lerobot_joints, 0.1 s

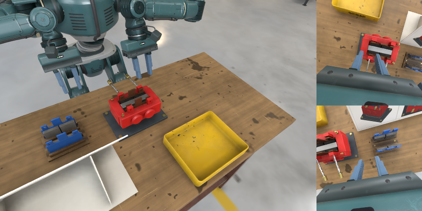R joints 98 57 -81 135 -98 93 78, 383 -188 1032, 37 0 -93, -1 -100 -1, 35. L joints 95 24 -78 107 -101 100 82, 453 47 1052, 33 1 -94, 0 -100 -1, 34. Torso joints 377. Base. Camera 911 -232 1480, -53 41 -74, 55 83 7
{"right_j1.pos": 97.7, "right_j2.pos": 56.7, "right_j3.pos": -81.2, "right_j4.pos": 135.3, "right_j5.pos": -97.6, "right_j6.pos": 93.2, "right_j7.pos": 78.3, "right_grip.pos": 31, "left_j1.pos": 95.2, "left_j2.pos": 23.6, "left_j3.pos": -78.1, "left_j4.pos": 107.4, "left_j5.pos": -100.9, "left_j6.pos": 100.2, "left_j7.pos": 81.5, "left_grip.pos": 31, "t1.pos": 377.3, "forward.pos": 0.0, "left.pos": 0.0, "turn_left.pos": 0.0}

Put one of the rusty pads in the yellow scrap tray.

{"right_j1.pos": 94.8, "right_j2.pos": 66.0, "right_j3.pos": -81.7, "right_j4.pos": 133.0, "right_j5.pos": -99.3, "right_j6.pos": 89.7, "right_j7.pos": 67.3, "right_grip.pos": 31, "left_j1.pos": 94.2, "left_j2.pos": 17.0, "left_j3.pos": -80.3, "left_j4.pos": 104.5, "left_j5.pos": -102.8, "left_j6.pos": 99.1, "left_j7.pos": 85.4, "left_grip.pos": 31, "t1.pos": 377.0, "forward.pos": -0.1, "left.pos": 0.0, "turn_left.pos": 0.0}
